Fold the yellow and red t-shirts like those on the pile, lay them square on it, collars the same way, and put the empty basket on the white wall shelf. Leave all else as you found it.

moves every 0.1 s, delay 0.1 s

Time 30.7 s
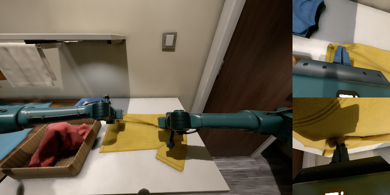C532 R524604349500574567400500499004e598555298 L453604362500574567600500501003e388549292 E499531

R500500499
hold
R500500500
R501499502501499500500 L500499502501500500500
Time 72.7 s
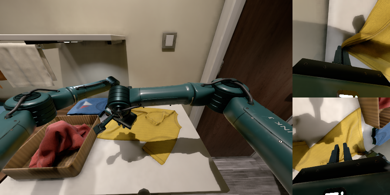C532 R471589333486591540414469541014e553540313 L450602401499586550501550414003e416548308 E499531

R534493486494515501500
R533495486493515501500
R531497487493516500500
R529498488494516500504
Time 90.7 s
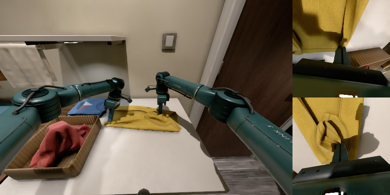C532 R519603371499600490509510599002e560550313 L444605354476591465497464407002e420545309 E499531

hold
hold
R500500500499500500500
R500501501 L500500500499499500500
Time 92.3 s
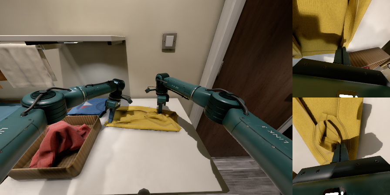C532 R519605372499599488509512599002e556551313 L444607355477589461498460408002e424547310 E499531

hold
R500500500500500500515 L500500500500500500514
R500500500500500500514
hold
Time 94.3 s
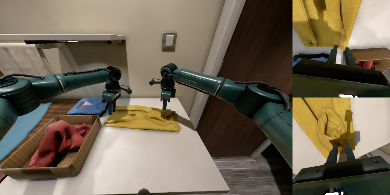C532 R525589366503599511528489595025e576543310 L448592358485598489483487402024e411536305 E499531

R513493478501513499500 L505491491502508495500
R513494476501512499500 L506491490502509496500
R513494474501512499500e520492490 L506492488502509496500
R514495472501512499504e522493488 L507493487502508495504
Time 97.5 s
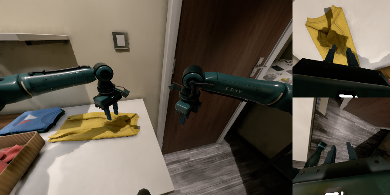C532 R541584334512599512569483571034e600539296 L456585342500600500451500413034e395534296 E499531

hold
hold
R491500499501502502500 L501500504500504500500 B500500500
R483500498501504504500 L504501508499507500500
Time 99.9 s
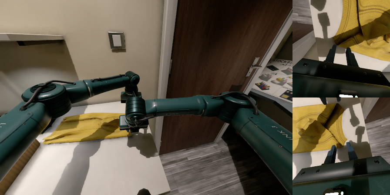C532 R479600335486590542598508516033e563550312 L473600370489599508401490487032e428542310 E499531

R493504501 L503504503
L501502501500501500500
R500500501500500501500
hold
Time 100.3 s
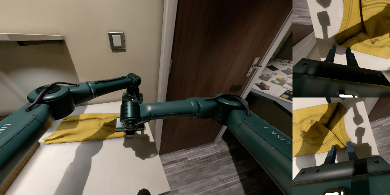C532 R477602335487589544599509512033e559552313 L474602371489599509401490491032e430543311 E499531

R500500500
hold
L499501498
R500501500501499500500 L498502495499501500505
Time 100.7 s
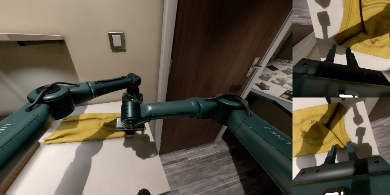C532 R477602336486589544599510512033e560552313 L474602371489599509401490491032e430543311 E499531

R499503500502498500500 L496504493499502500500
R499504499502498500500 L496505493498502500500
R499505499501498500500 L497506494
R499505500501498500500 L499506495498501500500
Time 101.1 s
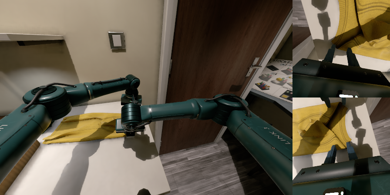C532 R476603335485587546598509515033e560552313 L473604369489599507401490494037e427544310 E499531

R499506500501499500500 L499507498499501500500
R500507500 L499508499
R500509499 L500509499500500500503
R500509500 L500508499500500500503
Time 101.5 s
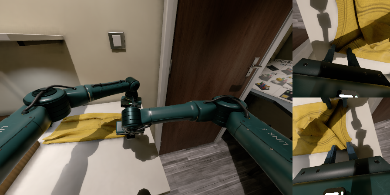C532 R476606335484587547598509516033e560554313 L472607368489599507401490495037e426546310 E499531

R499507500 L500507500500500500494
R499505500 L500506500
hold
R500503500
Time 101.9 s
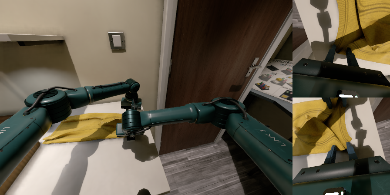C531 R476608336485587547598509516033e559555313 L472609368490599507401490495034e426547311 E499531

hold
hold
hold
hold
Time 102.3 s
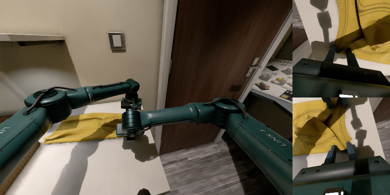C531 R476608336485587547598509516033e559555313 L472608368490599507401490495034e426547311 E499531

R499504500499500500494 L499505500499500501495
R499504500499500500490 L498505500499500501490
hold
R498504499500500500490 L497505500500500500493
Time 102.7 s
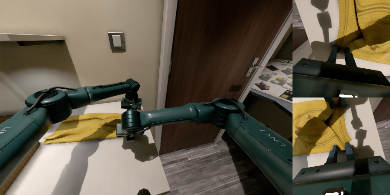C531 R476608336485587547598509516023e559555313 L472609368490599506401490495024e426547311 E499531

L497505500
R498504500499500500496 L497505500500500501493
L497505500
R499504500499500500496 L498505499499500501496
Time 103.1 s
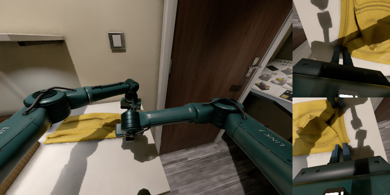C531 R475608336484587547598509516012e559556313 L472609368490599507401490495012e426547310 E499531

L497505500
R499504500
L498505500
R499505500
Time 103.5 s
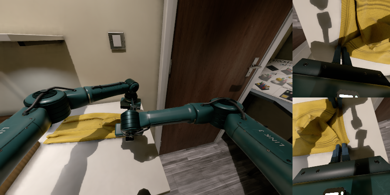C531 R475608336484587548598509516007e558556313 L471609368489599507401490495007e426547310 E499531

L498506500
hold
hold
hold
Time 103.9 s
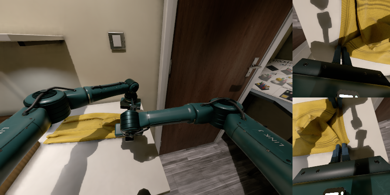C531 R475608336484586548598509516007e558556313 L471609368490599507401490495007e426547310 E499531

hold
R499498499 L497498499
R499490498499499499500 L497490499e496490498
R498480498 L497479498500499500495
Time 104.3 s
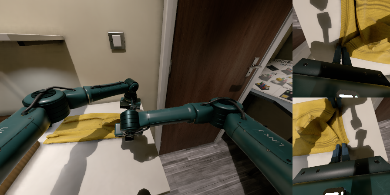C532 R475607335484587547598509516007e558555313 L471608367489599506401490495005e425547310 E499531

R499473497500499500500 L498471497
R499470496500497499500 L497470496500498498500
R500471496499496497500 L496471496500496497500
R499471495499496496500 L495470495499495496500
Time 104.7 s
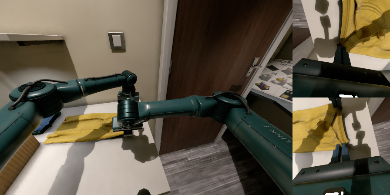C532 R474596334484587546598508519007e558550313 L470596366491599506401491492003e423541309 E499531

R499472494499495495500e494477499 L495470493499495496500
R499472493500495495500e494477499 L494471492499495495500e486487494
R500471492500495495500 L494472491499495495500e485485493
R500471492499495495500 L494471492499495495500e486485493
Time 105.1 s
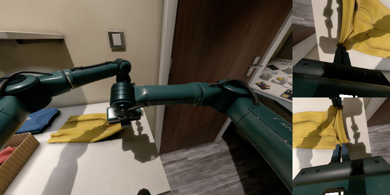C532 R474583331487589544597502526007e556541313 L467583363497600505401498485003e417536307 E499531

R501474493499494495500 L494474491499494495500
R503473495500493494500 L493473492500493495500
R504473496501492493500 L494473491501492494500
R505473496501491493500 L494472491501490493500
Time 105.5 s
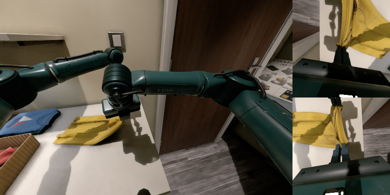C532 R474572328490590543594494535007e554534312 L465572359504600504403505476003e411531304 E499531

R506473496502490493500 L494472491501489493500
R507473496502490493500 L495473490502489493500
R506473496502489493500 L495474490502490493500e484490488
R506474496502489492500 L494474490502490493500e484490487
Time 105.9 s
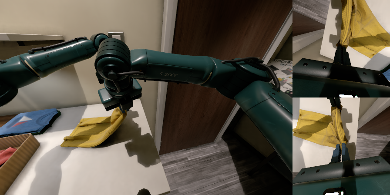C532 R477561326493590543586484548006e554526310 L463560355514599508409516462003e404528300 E499531

R507474496502490492495e502478492 L494474490502489493500e485492488
R507474496503490493500e504473489 L495474489502489493500e485493488
R507475497503489493500e505475489 L496474489502489492500e486493488
R506476498502489493500e504477489 L496476490502489492500
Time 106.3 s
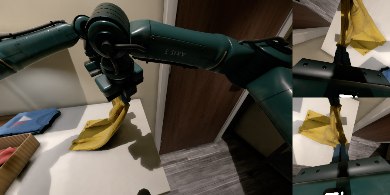C532 R480549324495589546575473560003e555517307 L460549350522596514418527449003e398524295 E499531

R506477499502490493500e503477488 L496477490502489493500
R505478499503489493500e504481489 L496477491502489494500
R505478499504489494500 L497477491503489495500
R505478500504489496500 L497478491504489495500
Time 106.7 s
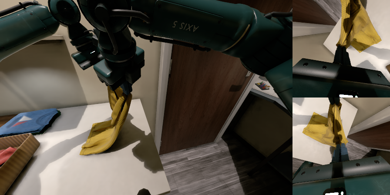C532 R482539323497587548561464570003e557508302 L459539346529593521430536438003e393521290 E499531

R505479501505488496500 L497479491505488496500
R506479502505488496500 L497480491505488496500
R506480502505489496500 L498480491505489496500
R506481503505489496500 L498480491505489496500
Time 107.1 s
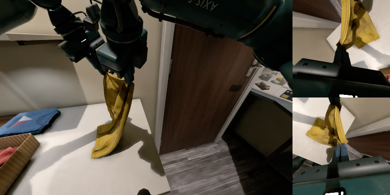C532 R484530324493584553547456577003e560505300 L458530342530589533444545430003e389518285 E499531

R506481503505488496500 L499481491505488496500
R506481503505488496500 L499482491505488496500
R505482504505489496500 L499482491505488497500e497489489
R504483504505489497500 L499483491505489497500
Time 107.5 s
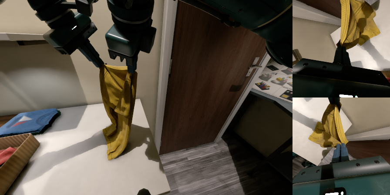C532 R487522325489581557530448580003e564503298 L457522338529585544459553425003e387516281 E499531

R504484504505488497500 L500484491505489497500
R504484504505488498500 L500484492505488498500
R504485505505488499500 L500484492505488499500
R504485504506488499500 L501485491505488499500
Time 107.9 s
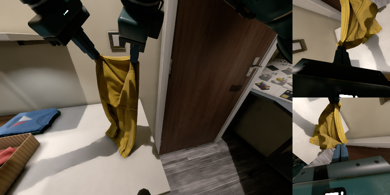C532 R488515326481577560514441580003e568502297 L457515334523580555474559424003e386511277 E499531

R503486505506489499500 L502486492505488499500
R503487505505489499500 L502488492505489499500
R503489505504490500500 L501489493505490499500
R502492504504492500500 L501491494504491499500
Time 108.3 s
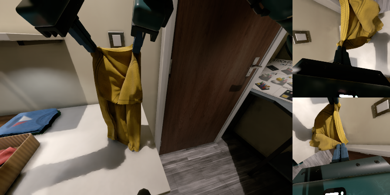C532 R490510329472573562500435576003e572503296 L458510331514576564488565425003e388507275 E499531

R501494502503494500500 L501494496502494500500
R500497501 L501497498501497500500
hold
L499500500
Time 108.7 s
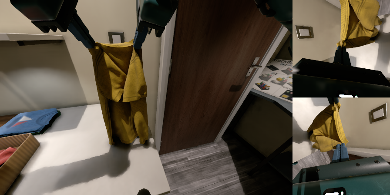C532 R490507329467571562495433574003e574505296 L458508329509574567494567426003e389504274 E499531

hold
hold
R500500500500499499500
hold
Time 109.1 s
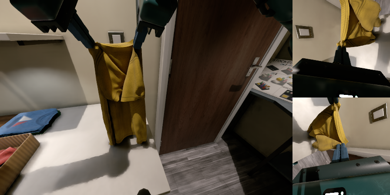C532 R490508329467571562495433574003e574505296 L458508329509574567494567426003e389504274 E499531

R500500500500500500500
hold
hold
hold
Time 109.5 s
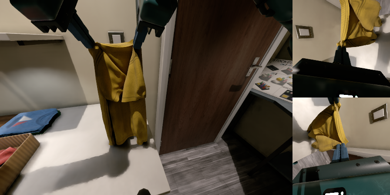C532 R490508329467571562495433574003e574505296 L458508329510574567494567426003e389504274 E499531

hold
hold
hold
hold
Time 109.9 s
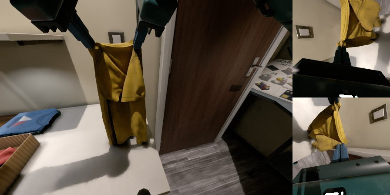C532 R490508329467571562495433574003e574505296 L458508329510574567494567426003e389504274 E499531

hold
hold
hold
hold
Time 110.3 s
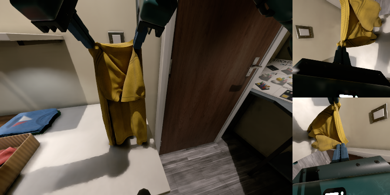C532 R490508329467571562495433574003e574505296 L458508329510574567494567426003e389504274 E499531

hold
hold
hold
hold
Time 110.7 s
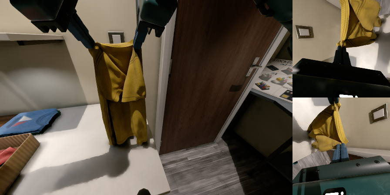C532 R490508329467571562495433574003e574505296 L458508329510574567494567426003e389504274 E499531

R500496500501500500500 L500496500501500500500
R501492500 L500492500
R501488500501500500500 L499488500501499500500e502493496
R501487500502500500500 L499487500502499500500
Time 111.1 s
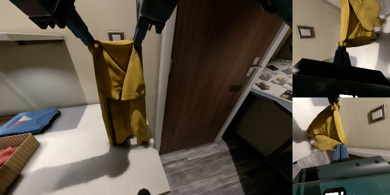C532 R490505329467571563495432573003e574504296 L458506329510573567494568427003e390503274 E499531

R500487500 L500486500502500500500
R501487500502500500500 L500487500
R501489500 L499489500501500500500
R501492500 L499493500
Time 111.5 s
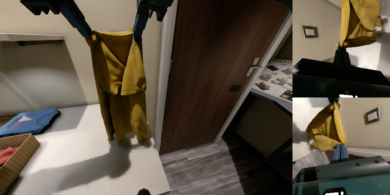C532 R491500329467569565495431572003e573502295 L457500329509572569494569428003e391501273 E499531

R500496500 L499496500
hold
hold
hold
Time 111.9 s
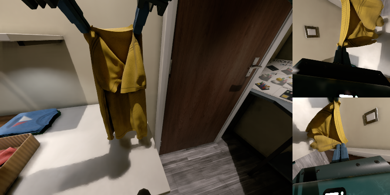C532 R491499329467569565495430572003e573501294 L457499329509572569494570429003e392500273 E499531

hold
hold
hold
B499500500
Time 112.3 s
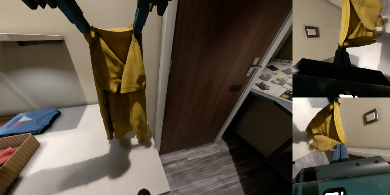C532 R491499329467569565495430572003e573501294 L457499329509572569494570429003e392500273 E499531

B492500503
B481500509
B467501516
B455501521
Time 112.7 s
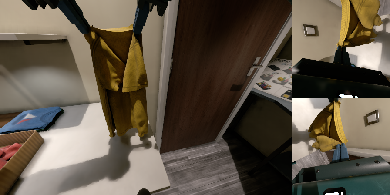C532 R491499329467569564495431572003e573501295 L457499329509572569494570428003e392500275 E499531

L500499498 B446501524
B440501527
B436501530
B435500531
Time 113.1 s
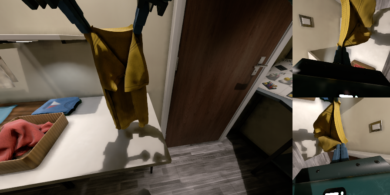C532 R491499329467569565495430572003e574501297 L457499329509572569494570429003e392500278 E499531

B437500529
B442500526
B450501523
B460501519
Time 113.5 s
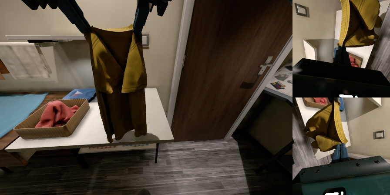C531 R491499329467569565495430572003e573501297 L457499329509571569494570429003e392500277 E499531

B472501514
B485500507
hold
hold
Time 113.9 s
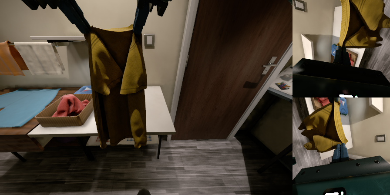C531 R491499329467569565495430571003e573501295 L457499329509571569494570429003e392500274 E499531

hold
hold
hold
hold
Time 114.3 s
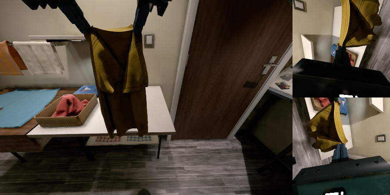C532 R491499329467569565495430572003e573501294 L457499329509572569494570429003e392500273 E499531

hold
hold
hold
hold
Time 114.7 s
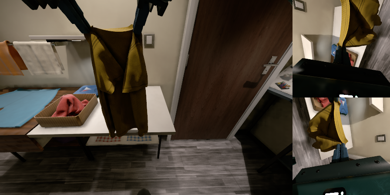C532 R491499329467569565495430572003e573501294 L457499329509572569494570429003e392500273 E499531

hold
hold
hold
hold
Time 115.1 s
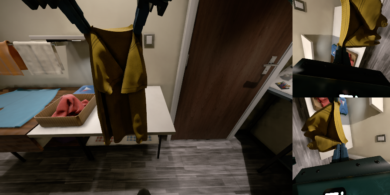C532 R491499329467569565495430572003e573501294 L457499329509572569494570429003e392500273 E499531

hold
hold
hold
hold
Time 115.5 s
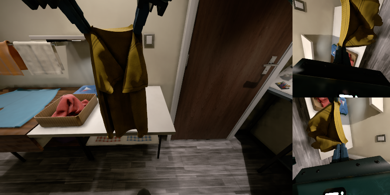C532 R491499329467569565495430572003e573501294 L457499329509572569494570429003e392500273 E499531

hold
hold
hold
hold
